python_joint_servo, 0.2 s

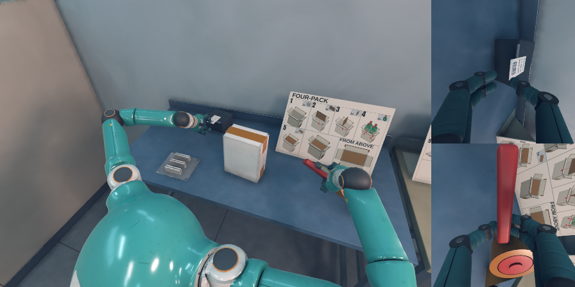R joints 114 104 -68 110 -79 54 -145, 596 -307 983, 61 33 -72, 78 -8 62, 16, tips 0 -17 145, 12 17 146, -12 16 146. L joints 123 96 -86 121 -127 61 74, 630 323 934, 79 9 -61, 61 6 79, 22, tips 0 20 146, 12 -19 147, -12 -19 147. Torso joints 323. Base. Camera -61 -374 1624, 56 53 -64, 65 -76 -5
right.servo_j([1.989, 1.807, -1.178, 1.919, -1.373, 0.936, -2.528])
right.gripper.move(0.016)
right.move_thumb(0.000, -0.017, 0.145)
right.move_index(0.012, 0.017, 0.146)
right.move_middle(-0.012, 0.016, 0.146)
left.servo_j([2.140, 1.675, -1.507, 2.115, -2.223, 1.057, 1.293])
left.gripper.move(0.022)
left.move_thumb(0.000, 0.020, 0.146)
left.move_index(0.012, -0.019, 0.147)
left.move_middle(-0.012, -0.019, 0.147)
torso.move(0.323)
base.move(0.000, 0.000, 0.000)

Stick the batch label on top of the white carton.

right.servo_j([2.019, 1.692, -1.175, 1.858, -1.374, 1.155, -2.646])
right.gripper.move(0.001)
right.move_thumb(0.000, 0.005, 0.135)
right.move_index(0.012, -0.002, 0.138)
right.move_middle(-0.012, 0.001, 0.140)
left.servo_j([2.140, 1.676, -1.507, 2.116, -2.223, 1.056, 1.293])
left.gripper.move(0.021)
left.move_middle(-0.012, -0.018, 0.147)
